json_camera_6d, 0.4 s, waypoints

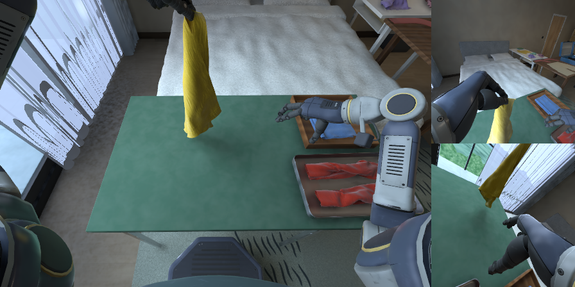R 242 -44 580, -20 42 88, -79 -60 11, 96, tips 15 -12 123, 24 106 124, 6 106 125, -10 40 66, -22 39 59. L -52 -261 377, 68 32 66, -9 93 -36, 0, tips 13 -42 125, 17 -53 126, 6 -45 63, -10 -43 56, -22 -42 51. Base. Head 0 57. Camera 1459, 0 -56 -83
{"right": {"position": [0.242, -0.044, 0.580], "rotation": [-0.574, 0.680, -0.456, -0.795, -0.597, 0.109], "gripper": 0.096, "thumb": [0.015, -0.012, 0.123], "index": [0.024, 0.106, 0.124], "middle": [0.006, 0.106, 0.125], "ring": [-0.010, 0.040, 0.066], "little": [-0.022, 0.039, 0.059]}, "left": {"position": [-0.052, -0.261, 0.377], "rotation": [0.727, -0.189, -0.660, -0.086, 0.929, -0.360], "gripper": 0.000, "thumb": [0.013, -0.042, 0.125], "index": [0.017, -0.053, 0.126], "middle": [0.006, -0.045, 0.063], "ring": [-0.010, -0.043, 0.056], "little": [-0.022, -0.042, 0.051]}, "base": [0.000, 0.000, 0.000], "head": [-0.001, 0.999]}

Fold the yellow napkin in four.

{"right": {"position": [0.240, -0.043, 0.579], "rotation": [-0.553, 0.705, -0.444, -0.809, -0.582, 0.082], "gripper": 0.078, "thumb": [0.015, 0.006, 0.124], "index": [0.024, 0.094, 0.125], "middle": [0.006, 0.093, 0.125], "ring": [-0.010, 0.041, 0.066], "little": [-0.021, 0.039, 0.059]}, "left": {"position": [-0.051, -0.261, 0.377], "rotation": [0.723, -0.172, -0.669, -0.111, 0.927, -0.358], "gripper": 0.000, "thumb": [0.018, -0.072, 0.113], "index": [0.022, -0.023, 0.111], "middle": [0.006, -0.044, 0.063], "ring": [-0.010, -0.042, 0.056], "little": [-0.021, -0.041, 0.052]}, "base": [0.000, 0.000, 0.000], "head": [-0.001, 0.998]}
